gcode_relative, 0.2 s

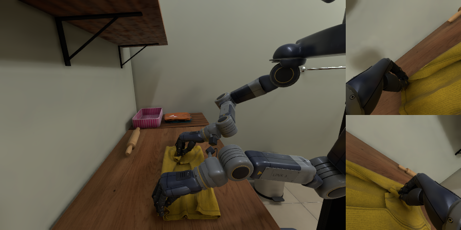R 542 -122 33, 41 -12 -91, 87 -25 42, 0, tips 14 46 123, 22 52 126, 1 51 126, -12 46 122, -27 49 109. L 590 150 28, 42 0 -91, -91 -1 -42, 0, tips 15 -39 125, 21 -52 126, 6 -51 126, -12 -47 122, -28 -49 109. Base. Camera 521 521 394, 7 -96 -27, -100 -6 -5

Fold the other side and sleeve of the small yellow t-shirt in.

T1 G91 G1 X-0.3 Y-0.7 Z0.4
